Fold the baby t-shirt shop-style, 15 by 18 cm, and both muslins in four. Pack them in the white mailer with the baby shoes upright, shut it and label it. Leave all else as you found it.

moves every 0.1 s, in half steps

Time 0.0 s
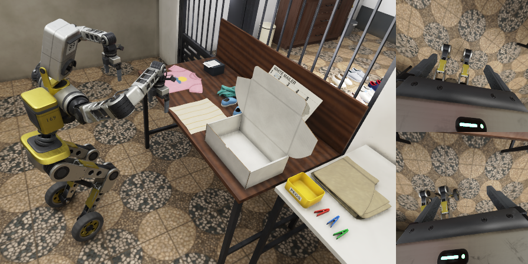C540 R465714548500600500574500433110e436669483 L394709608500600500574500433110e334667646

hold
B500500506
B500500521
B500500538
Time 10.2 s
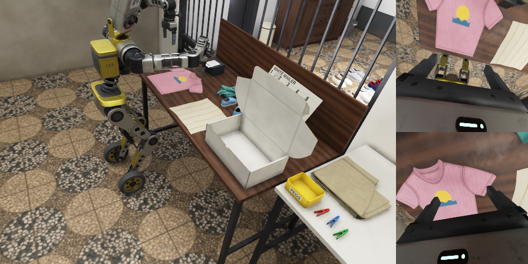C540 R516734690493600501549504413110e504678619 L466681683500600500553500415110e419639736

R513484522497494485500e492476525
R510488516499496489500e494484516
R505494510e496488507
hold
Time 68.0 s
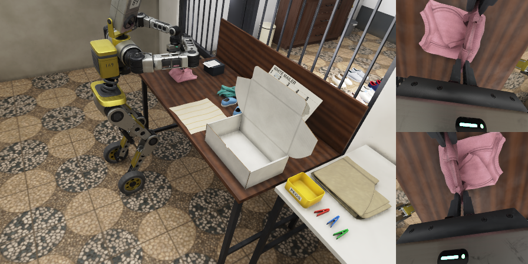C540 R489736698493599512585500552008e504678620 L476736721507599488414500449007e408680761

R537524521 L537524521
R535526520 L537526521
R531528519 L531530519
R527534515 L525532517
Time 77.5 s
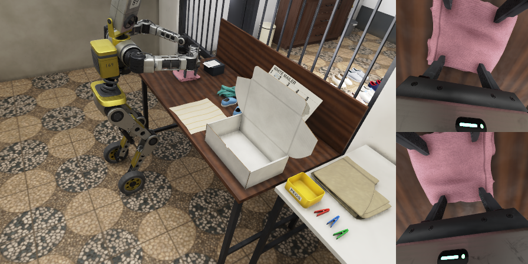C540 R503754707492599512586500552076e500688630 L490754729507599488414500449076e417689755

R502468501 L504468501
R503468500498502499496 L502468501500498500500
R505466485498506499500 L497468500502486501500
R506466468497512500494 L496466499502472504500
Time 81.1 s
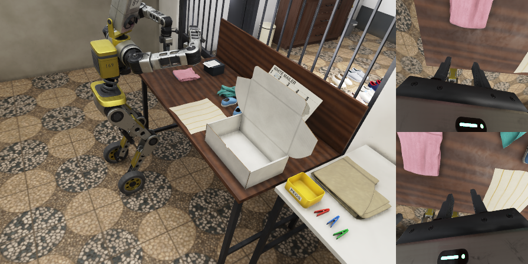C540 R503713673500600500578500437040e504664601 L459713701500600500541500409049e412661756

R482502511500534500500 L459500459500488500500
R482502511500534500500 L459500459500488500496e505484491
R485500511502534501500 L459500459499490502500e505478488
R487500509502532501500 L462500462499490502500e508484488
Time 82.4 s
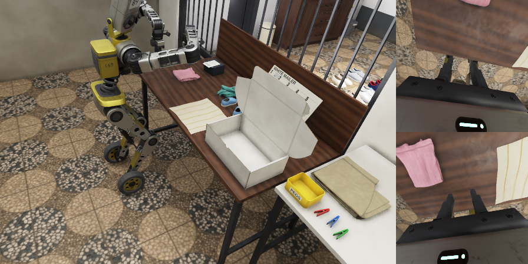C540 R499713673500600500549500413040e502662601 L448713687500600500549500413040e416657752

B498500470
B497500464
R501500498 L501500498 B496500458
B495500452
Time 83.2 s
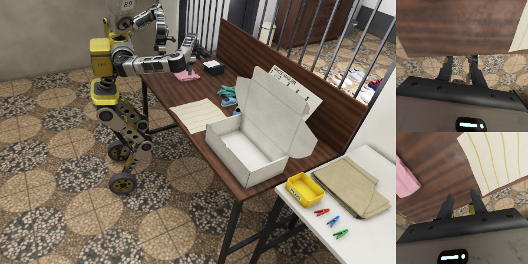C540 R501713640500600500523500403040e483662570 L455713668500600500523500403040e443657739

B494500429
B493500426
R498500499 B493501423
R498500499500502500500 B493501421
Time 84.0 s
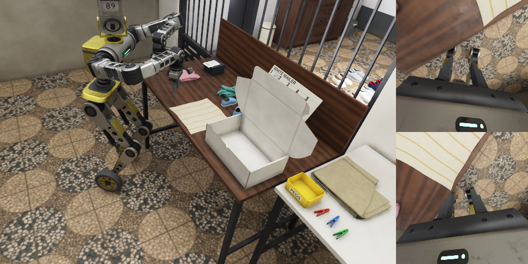C540 R484713591500600500478500402040e434662534 L455713636500600500479500402040e477657702

B493501417
B493501417
B493500419
B493500421
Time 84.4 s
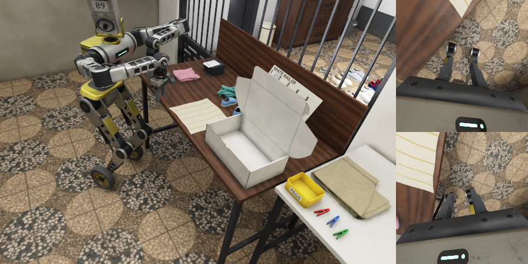C540 R463713566500600500451500413040e403662525 L448713617500600500452500412040e487657678

B493500424
B493501427
B494501430
L502500501 B494500434
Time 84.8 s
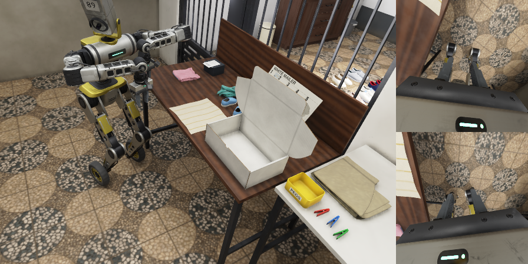C540 R441713551500600500433500426040e374662525 L438713604500600500433500425040e490657654

B494500439
B495500444
R502498501 B496500449
B496500454
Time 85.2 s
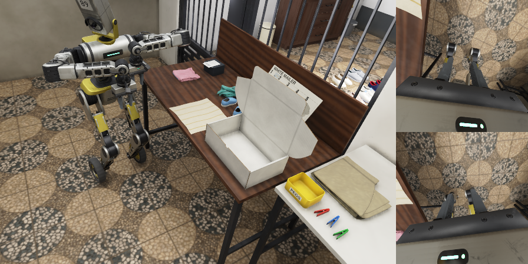C540 R424713543500600500422500437040e352662528 L430713596500600500422500437040e488657636

B496500460
B497500466
B498500473
R503502500500498500500 B498500480
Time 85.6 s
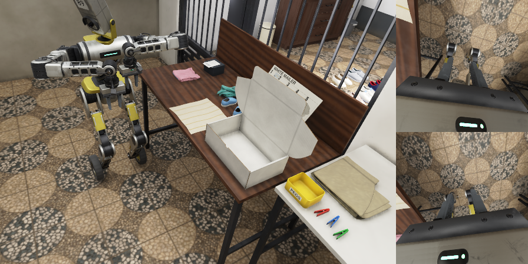C540 R411713539500600500415500447040e339662533 L423713591500600500416500446040e486657625

L502500501 B499500486
R502500501 B499500492
B502500498
B510500500
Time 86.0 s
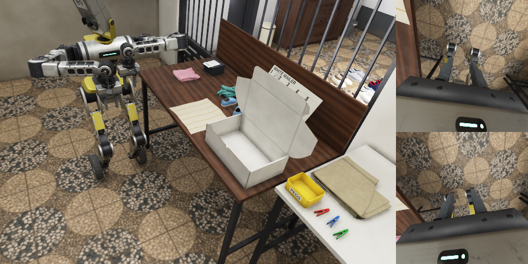C540 R408713538500600500414500449040e336662534 L421713590500600500414500449040e486657622

B522500500
B533500500
B543500500
B551500499
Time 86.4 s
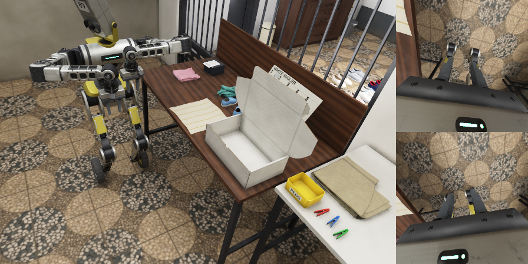C540 R415713527500600500414500449040e343662523 L428713578500600500414500449040e492657611

B557500499
B562500499
B565500500
B566500500
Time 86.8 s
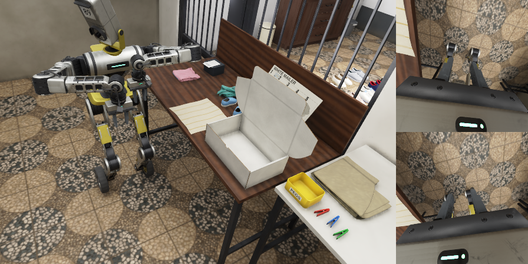C540 R426713507500600500414500449040e356662500 L440713558500600500414500450040e506657588

B564500499
B560500499
B555500500
B548500500
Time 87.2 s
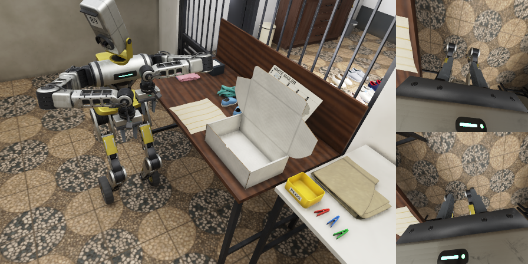C540 R442713481500600500414500450040e370662477 L455713532500600500414500450040e520657564

B540500499
B530500499
B519500500
hold
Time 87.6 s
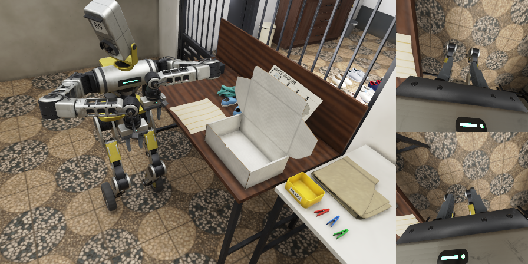C540 R449714468500600500414500450040e377662465 L463714520500600500413500450040e527657552

B501500503
B500500509
B501500516
B502500522
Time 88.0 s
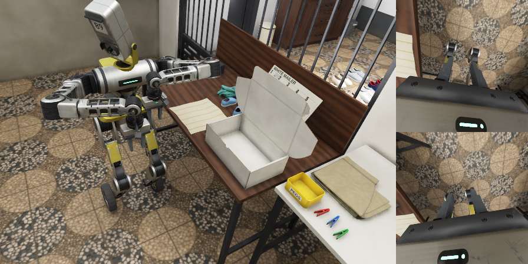C540 R452713469500600500415500447040e380662463 L464713521500600500415500448040e528657555

B503500529
B504500535
R503500500 B504500541
L502500501 B505501547
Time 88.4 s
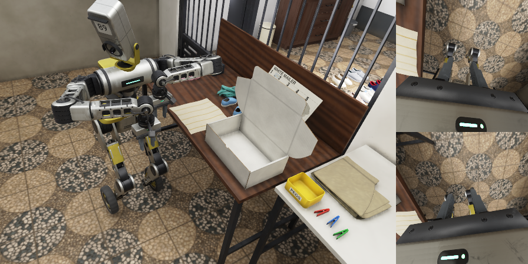C540 R464713472500600500421500439040e393662459 L470713525500600500421500439040e530657565

B505501553
B505500558
B505500562
B506500566
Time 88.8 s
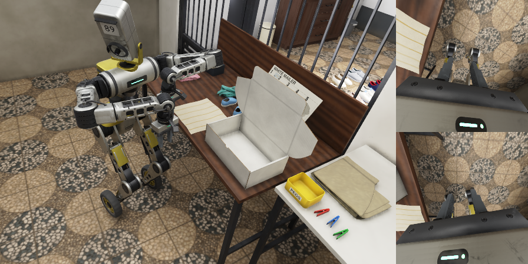C540 R482713480500600500433500426040e415662455 L480713534500600500433500426040e532657584

R502500501 B506500571
B507501574
B507501577
B507500579
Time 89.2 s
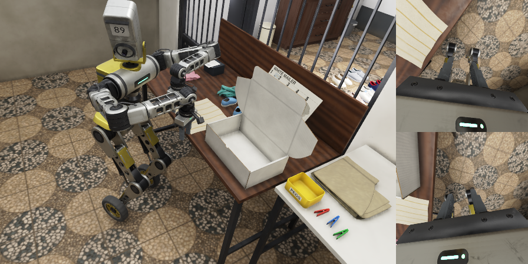C540 R501713493500600500448500414040e444662456 L488713545500600500448500415040e529657607

B507500581
B507501583
B507501584
B507501583
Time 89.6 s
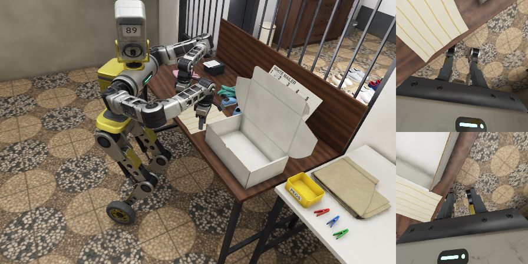C540 R523713518500600500474500403040e475662464 L496713564500600500474500403040e519657632

B508500583
B508500582
B507500581
B507501579
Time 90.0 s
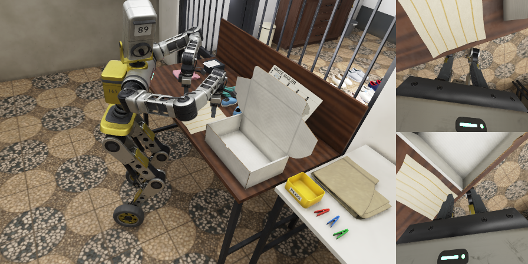C540 R535713540500600500496500400040e503662480 L499713579500600500496500400040e504657653

B507501577
B506501574
B506500570
B506500566
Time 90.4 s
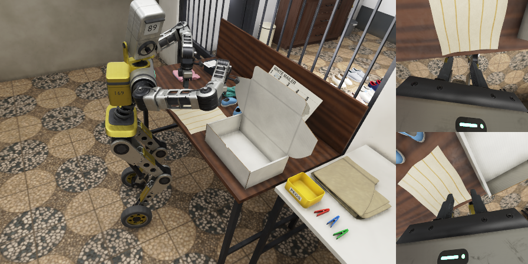C540 R542713567500600500520500402040e524662500 L498713596500600500519500402040e486657669

B505500561
B505501557
B505500552
B504500546
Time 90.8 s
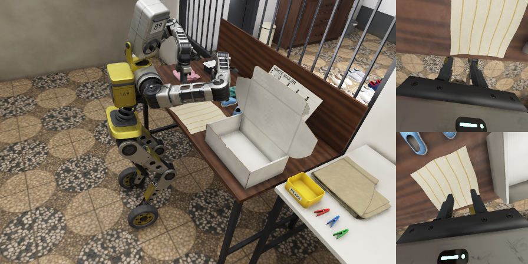C540 R542713590500600500539500408040e537662518 L493713610500600500539500408040e469657678

B503500540
B503500534
B503500528
R501500498 B502500522
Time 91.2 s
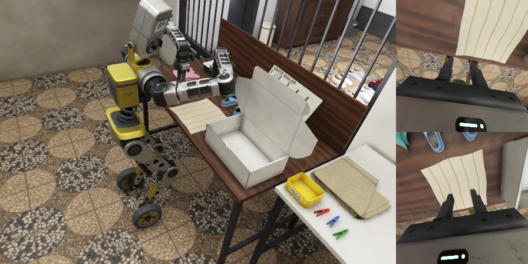C540 R541713603500600500549500413040e544662531 L490713617500600500549500413040e459657682

R500500497 B501500515
R500500497 L501500498 B500500508
L501500498
hold
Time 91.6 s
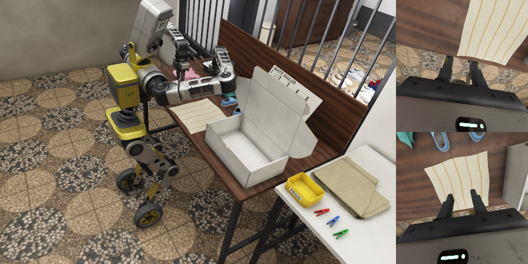C540 R540713606500600500551500414040e545662534 L489713619500600500551500414040e456657683

hold
hold
R506526508 L506526478
R514552515 L510552458
R517564517 L512564450
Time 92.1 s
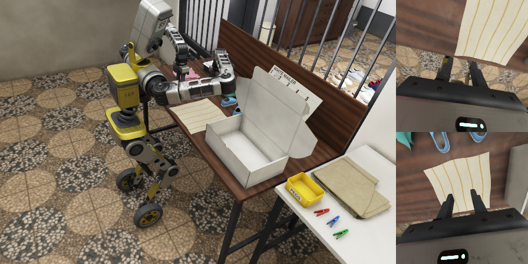C540 R542719607500600500551500414040e546665535 L490719614500600500551500414040e461659680

R514562517500502500497 L512562450500500500497
R514562517 L512560450
R515562516 L512560450498502499500
R515562516e501524517 L512562450
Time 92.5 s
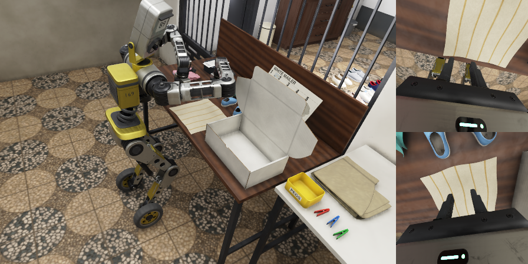C540 R545733611500600500550500414040e547672539 L493733603500600500551500414037e472665671

R517560517 L511562451
R517560517 L511560451
R514562517 L512560450
R514562517 L512560450e532530445
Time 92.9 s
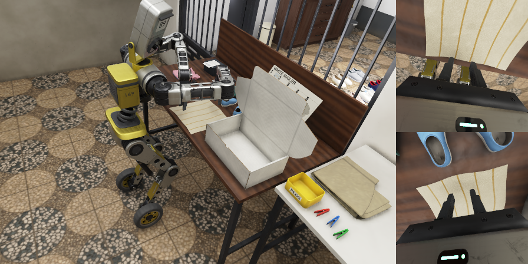C540 R548744614500600500551500414037e546679544 L495745594500600500550500414037e480673660

R515558516 L511558454
R511544509500502500500 L506544471
R502530504 L502530491
R499524502e499504502 L500524500
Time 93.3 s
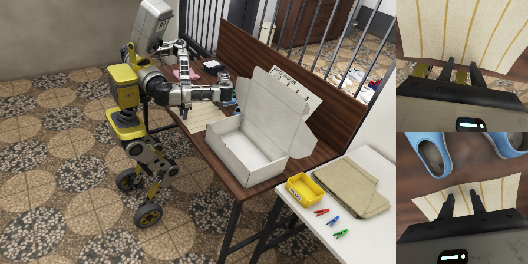C540 R551756617500600500550500413037e546685547 L497756586500600500550500414037e484678653

R500522500 L500522500
R500516500 L500516500
R498510499 L500510500
R500508500 L500508500
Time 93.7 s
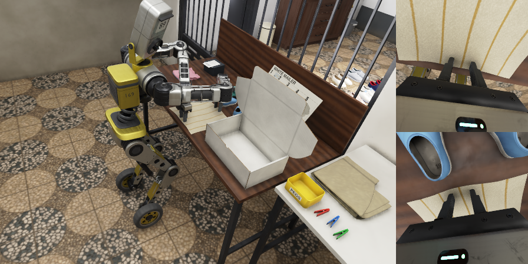C540 R550760617500600500550500413037e545686548 L497760586500600500550500414037e485681653

R500508500 L500508500
hold
R500504500500500500497 L499504502500502500497
R500504500500500500496 L499504502500502500496
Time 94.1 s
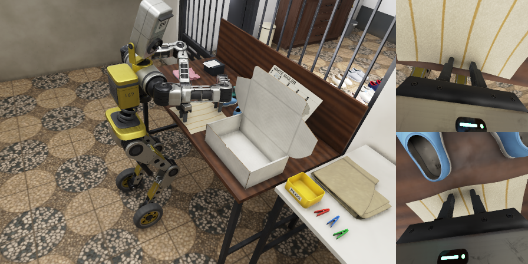C540 R550761617500600500550500413035e545686548 L497761586500600500550500413037e485681652

L500504500500500500508
R500504500500500500503
hold
hold
hold
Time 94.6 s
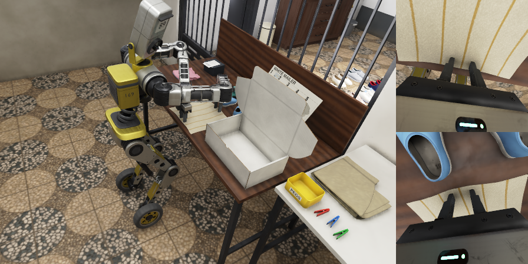C540 R550761617500600500550500413036e545686548 L497761586500600500550500413035e485681652

R500504500500500500494 L499504502500500500495
hold
hold
hold
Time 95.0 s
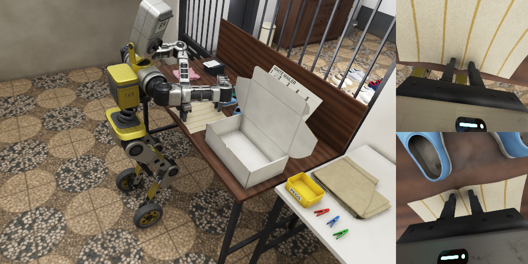C540 R550761617500600500550500413030e545686548 L497761586500600500550500413030e485681652

R501504498500500500495 L500504500499500502495
hold
L500504500500500500500
hold
R500504500499500502495 L500504500500500500495
